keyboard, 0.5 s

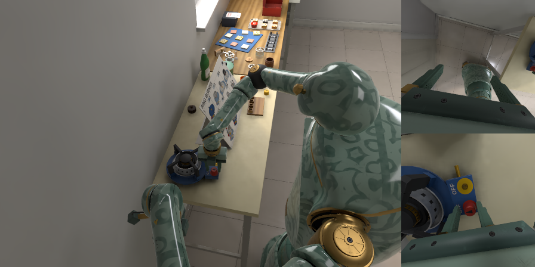R -22 1048 759, 0 100 0, 99 0 -15, 37. L -130 814 355, 0 100 0, 26 0 97, 110. Base. Camera 1102, -5 74 67, 100 7 0

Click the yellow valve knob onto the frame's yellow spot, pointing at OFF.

R> r48 w1
